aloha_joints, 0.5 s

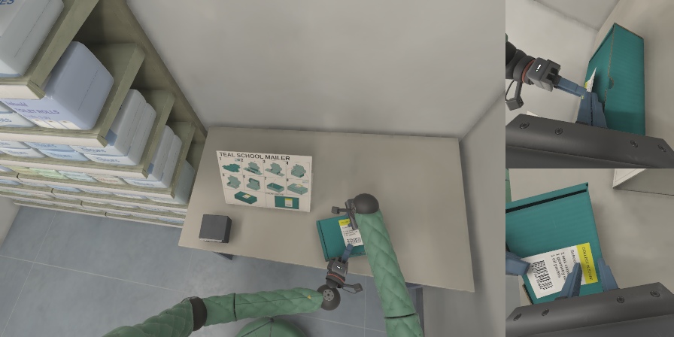R joints 34 18 -46 81 44 -91 -89, 784 -59 91, -4 14 -99, 78 62 6, 30. L joints 9 9 -55 90 -69 -55 4, 681 -102 91, 99 1 -15, -15 -12 -98, 0. Torso joints 940. Base. Camera 430 -79 1325, 28 36 -89, 49 -85 -19
[0.155, 0.159, -0.967, 1.575, -1.200, -0.960, 0.064, 0.00, 0.597, 0.320, -0.807, 1.420, 0.762, -1.588, -1.557, 0.27, 0.940, 0.000, 0.000, 0.000]

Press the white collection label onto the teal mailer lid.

[0.153, 0.159, -0.965, 1.593, -1.190, -0.964, 0.044, 0.15, 0.594, 0.320, -0.806, 1.414, 0.763, -1.579, -1.562, 0.27, 0.939, 0.000, 0.000, 0.000]
